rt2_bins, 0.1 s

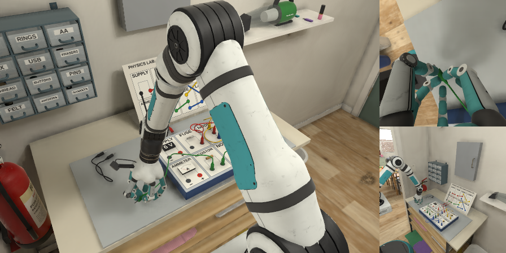R 518 89 60, -8 28 -96, 28 -92 -29, 52, tips 0 -26 133, 10 -1 139, 22 31 146, -22 30 146, -11 -2 140. Base. Camera -35 255 811, 66 -41 -63, -52 -85 1

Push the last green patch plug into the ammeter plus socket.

0 128 128 128 128 128 128 179 128 128 128 128 128 128 124 123 130 132 124 129 128 128 128 128 128 128
